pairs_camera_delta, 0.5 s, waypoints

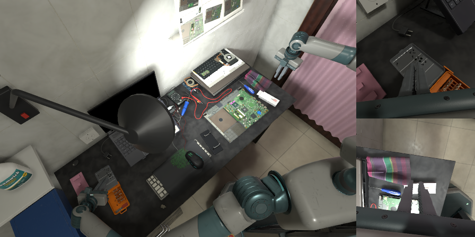R 590 -249 1213, 5 47 88, 64 66 -39, 13. L -391 334 1107, 7 -30 95, 100 1 -6, 4. Base. Camera 1131, -5 -47 -88

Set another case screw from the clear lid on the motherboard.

R: position x=+0 y=+0 z=+0 rotation rx=+0.0 ry=-0.1 rz=+0.0 | L: position x=+107 y=-38 z=-82 rotation rx=-0.7 ry=+1.0 rz=+1.5 grip=+2 | base forward=+0 left=+0 turn_left=+0.0
